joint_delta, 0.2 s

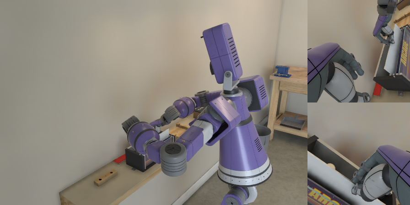R joints 80 16 -89 106 27 -90 87, 457 54 151, 11 -1 -99, 99 3 11, 0, tips 15 40 124, 24 52 125, 7 52 125, -10 43 55. L joints 138 102 -126 121 109 -43 -45, 388 313 273, 36 -11 -93, -56 77 -31, 36, tips 16 -22 124, 23 -72 125, 6 -73 126, -10 -40 66. Torso joints 528. Base. Camera -498 1185 941, 60 -71 -36, -77 -64 -3

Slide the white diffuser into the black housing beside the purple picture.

R486498482486480519511500t503521491i498492496m498488493r500500500 L501501501501500499501501t500500500i500500500r500500499 B500500500
